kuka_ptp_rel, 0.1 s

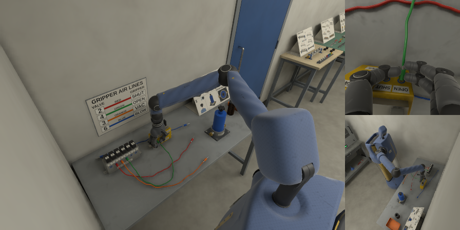R joints 102 38 -118 97 -69 7 62, 799 -259 55, 0 0 -100, 7 100 0, 5, tips 0 -14 157, 15 13 159, -15 14 159. Torso joints 727. Base. Camera 80 354 1098, 53 -56 -64, -73 -68 -1

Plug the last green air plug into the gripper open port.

PTP_REL {A1 0.62, A2 -0.22, A3 -0.57, A4 -0.34, A5 0.23, A6 0.63, A7 -0.16}
GRIP(0.0)
SET_torso({t1 -3.9})
